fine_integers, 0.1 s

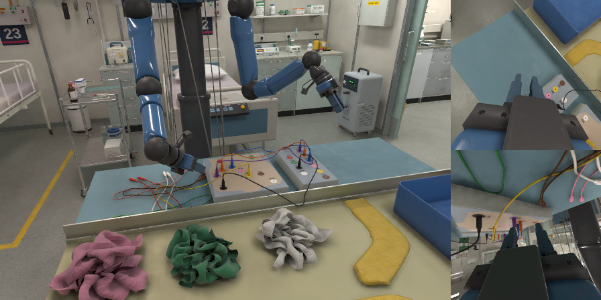R 500 -63 104, -52 57 -64, -73 -69 -2, 40. L 429 532 254, 44 40 -80, 67 -74 -1, 21. Base. Camera 1484 -136 630, -89 17 -42, 20 98 -3
49958,-6280,10354,-23588,10055,10914,3991,42926,53159,25378,-25947,-9958,-8612,2091,0,0,0

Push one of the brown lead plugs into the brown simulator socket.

49323,-6483,9239,-22840,10143,11770,3991,42906,53161,25382,-25945,-9958,-8611,2091,13,-13,-1
